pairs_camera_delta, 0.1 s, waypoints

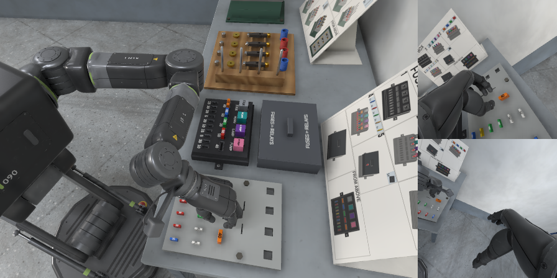R -262 186 298, 6 59 81, 90 32 -30, 96, tips 15 -12 123, 21 106 124, 4 106 125, -13 107 122, -28 104 102. L 24 183 589, 9 60 80, -98 -8 16, 18, tips 15 -30 124, 24 -64 126, 6 -63 125, -10 -40 66, -22 -39 59. Base. Camera 655, -6 -59 -81

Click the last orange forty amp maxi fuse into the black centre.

R: position x=+0 y=+0 z=+0 | L: position x=+0 y=+34 z=+10 rotation rx=-0.2 ry=+0.6 rz=+0.2 grip=+1 thumb thumb_x=-1 thumb_y=+0 thumb_z=+0 index index_x=+0 index_y=+0 index_z=+0 middle middle_x=+0 middle_y=+0 middle_z=+0 ring ring_x=+0 ring_y=+0 ring_z=+0 little little_x=+1 little_y=+1 little_z=+0 | base forward=+0 left=+0 turn_left=+0.0
